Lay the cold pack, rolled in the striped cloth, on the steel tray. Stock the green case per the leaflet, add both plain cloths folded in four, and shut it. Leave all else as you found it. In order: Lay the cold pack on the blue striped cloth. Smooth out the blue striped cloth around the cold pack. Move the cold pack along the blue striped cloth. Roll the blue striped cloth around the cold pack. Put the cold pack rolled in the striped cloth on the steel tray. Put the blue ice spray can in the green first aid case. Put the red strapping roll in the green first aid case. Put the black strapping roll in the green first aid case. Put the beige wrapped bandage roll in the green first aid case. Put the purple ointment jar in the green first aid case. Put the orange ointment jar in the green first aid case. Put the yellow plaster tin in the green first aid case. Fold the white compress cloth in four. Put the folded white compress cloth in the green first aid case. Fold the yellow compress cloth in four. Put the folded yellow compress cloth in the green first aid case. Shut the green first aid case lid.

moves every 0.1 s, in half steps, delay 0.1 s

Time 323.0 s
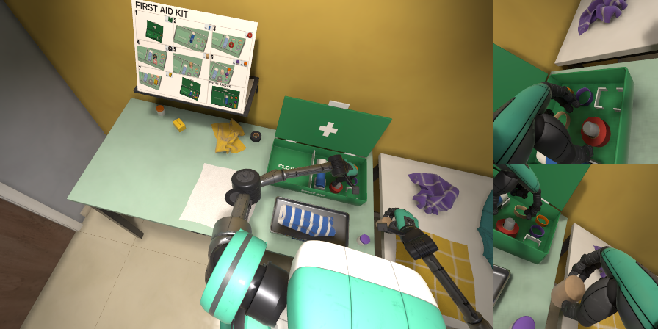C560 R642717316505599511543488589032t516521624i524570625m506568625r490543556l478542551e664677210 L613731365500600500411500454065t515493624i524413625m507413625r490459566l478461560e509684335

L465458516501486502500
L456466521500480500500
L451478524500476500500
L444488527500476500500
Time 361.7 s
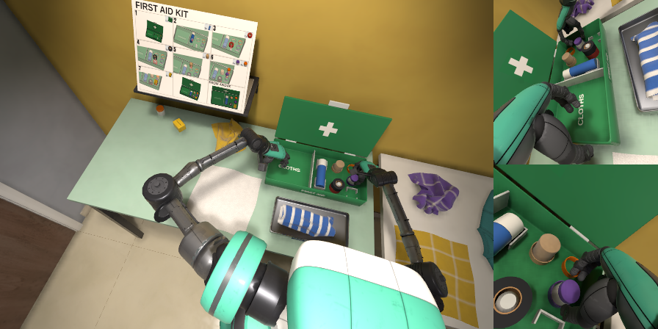C560 R636738373500600500523500597046t515516624i524577625m506577625r490540564l479539558e639689265 L539717373500600500402500480061t515491625i524415625m507416626r490460566l478461559e447669321

R499470498
R500478500
R502486499
R500494500
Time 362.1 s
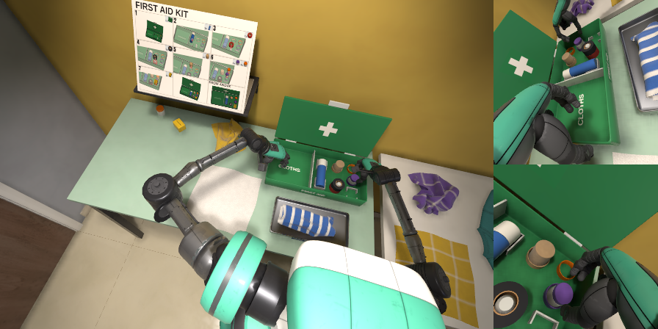C560 R636733373501600500524500597046t515516624i524577625m506577625r490540566l479539559e640688265 L539717373500600500402500480061t515491625i524415625m507416626r490460566l478461559e447669321

hold
hold
hold
R500488494501502502500
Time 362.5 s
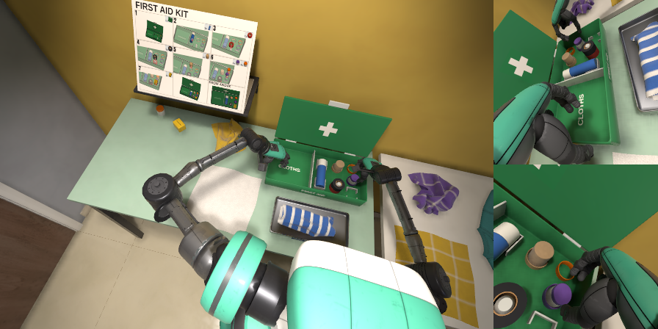C560 R636732373501600500524500597046t515516624i524577625m506577625r490540566l479539559e640688265 L539717373500600500402500480061t515491625i524415625m507416626r490460566l478461559e447669321

R500476487501506502500
R503460476502510499500
R504452467502516499500
R504462461502522499500
